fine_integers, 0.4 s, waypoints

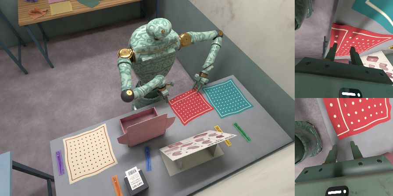R 374 -21 844, 34 18 -92, 94 0 34, 41. L 377 260 845, 33 -53 -78, 94 23 24, 41. Base. Camera 1018 -470 2039, -50 22 -84, 39 92 1
37364,-2128,84359,20703,21299,5643,4079,37686,26012,84476,16099,18867,-2651,4078,0,0,0

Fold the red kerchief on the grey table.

37314,-2759,87959,20702,21270,5626,4379,36893,27216,89076,15987,18818,-2656,4379,7,4,-2
